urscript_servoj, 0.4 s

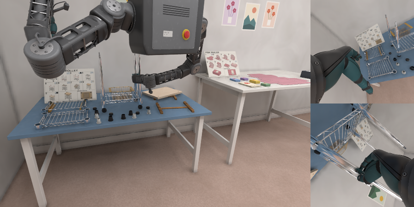R joints 28 31 -93 112 -61 -89 7, 418 -84 255, 79 -62 0, 62 79 -5, 15, tips 15 32 124, 21 62 125, 4 62 125, -13 62 121. L joints -39 49 76 142 81 -94 11, 295 458 500, 0 0 -100, -100 0 0, 96, tips 15 12 123, 21 -106 124, 4 -106 125, -13 -107 122. Torso joints 365. Base. Camera -744 535 529, 78 -52 -34, -55 -84 2
servoj([0.4931, 0.5370, -1.6264, 1.9569, -1.0704, -1.5590, 0.1184]) # right
rq_move(215) # right
set_thumb([0.015, 0.032, 0.124]) # right
set_index([0.021, 0.062, 0.125]) # right
set_middle([0.004, 0.062, 0.125]) # right
set_ring([-0.013, 0.062, 0.121]) # right
servoj([-0.6884, 0.8526, 1.3192, 2.4736, 1.4183, -1.6479, 0.1971]) # left
rq_move(0) # left
set_thumb([0.015, 0.012, 0.123]) # left
set_index([0.021, -0.106, 0.124]) # left
set_middle([0.004, -0.106, 0.125]) # left
set_ring([-0.013, -0.107, 0.122]) # left
set_torso([0.365])
set_base([0.000, 0.000, 0.0000])

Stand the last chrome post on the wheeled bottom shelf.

servoj([0.4760, 0.5241, -1.6341, 1.9084, -1.0882, -1.5516, 0.1536]) # right
rq_move(254) # right
set_thumb([0.015, 0.055, 0.115]) # right
set_index([0.020, 0.045, 0.119]) # right
set_middle([0.004, 0.057, 0.123]) # right
set_ring([-0.012, 0.060, 0.121]) # right
